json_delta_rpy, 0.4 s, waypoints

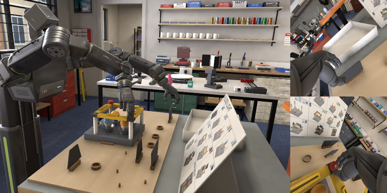R 587 -123 159, 0 0 -100, 49 -87 0, 12, tips 11 27 103, 18 55 105, 5 47 102, -8 36 47, -18 35 42. L 718 239 121, 0 0 -100, -100 1 0, 34, tips 13 -16 104, 20 -63 105, 5 -63 105, -8 -34 55, -18 -33 50. Base. Camera 860 -964 476, -23 94 -26, 97 25 3

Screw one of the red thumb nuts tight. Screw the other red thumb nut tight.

{"right": {"position": {"x": 5.5, "y": 1.4, "z": 0.2}, "rotation": {"roll": 0.0, "pitch": 0.1, "yaw": 1.0}, "grip": 0.19, "thumb": {"thumb_x": 0.0, "thumb_y": -2.9, "thumb_z": 0.2}, "index": {"index_x": -0.5, "index_y": 2.7, "index_z": 0.5}, "middle": {"middle_x": -0.1, "middle_y": 2.0, "middle_z": 0.1}, "ring": {"ring_x": -0.1, "ring_y": -0.4, "ring_z": 0.4}, "little": {"little_x": 0.5, "little_y": -0.7, "little_z": 0.6}}, "left": {"position": {"x": -32.7, "y": -21.9, "z": 21.1}, "rotation": {"roll": 0.0, "pitch": 0.0, "yaw": -10.8}, "grip": 0.42, "thumb": {"thumb_x": 0.7, "thumb_y": 0.0, "thumb_z": 0.0}, "index": {"index_x": 0.0, "index_y": 0.2, "index_z": 0.0}, "middle": {"middle_x": -0.6, "middle_y": 0.4, "middle_z": 0.1}, "ring": {"ring_x": 0.0, "ring_y": 0.0, "ring_z": 0.1}, "little": {"little_x": 0.5, "little_y": 0.5, "little_z": 0.4}}}
